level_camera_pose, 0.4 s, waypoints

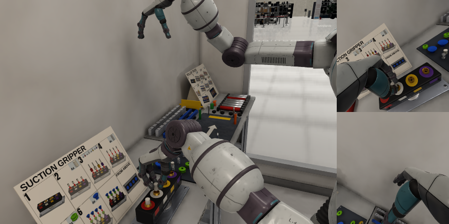R -70 88 1226, 0 100 0, -91 0 42, 119, tips 21 -14 152, 30 130 154, 6 130 155. L -63 548 734, 0 100 0, 91 0 -42, 5, tips 22 -45 153, 34 -69 154, 9 -71 155. Base. Camera 670, -1 36 93, 100 4 0
R483522557500600500409500542119t500500500i500500500m500500500 L484637433500600500591500458005t500500500i500500500m500500500 B500500500

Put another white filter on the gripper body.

R482522556500600500409500542119 L484640433500600500591500458000t501491497i499505498m500505498
